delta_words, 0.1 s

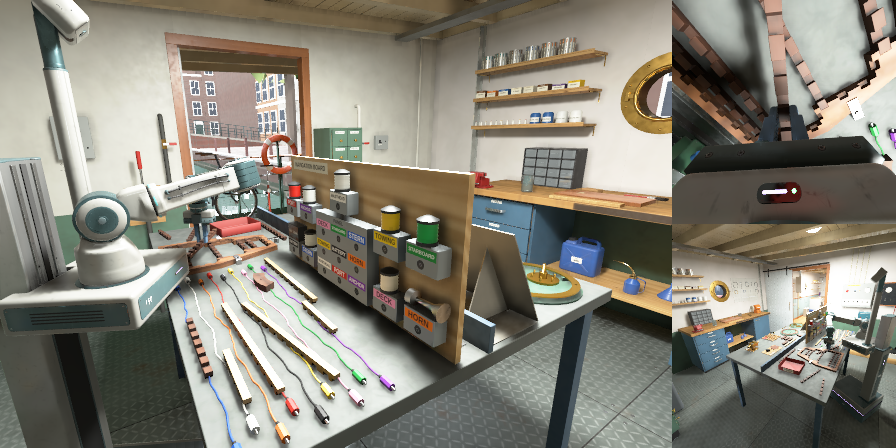R -542 399 1314, 0 100 -1, 100 0 4, 15. Base. Camera 1348, -1 25 97, 100 2 0

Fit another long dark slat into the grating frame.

R left 29 away 23 ccw 16 close 15 B500500500
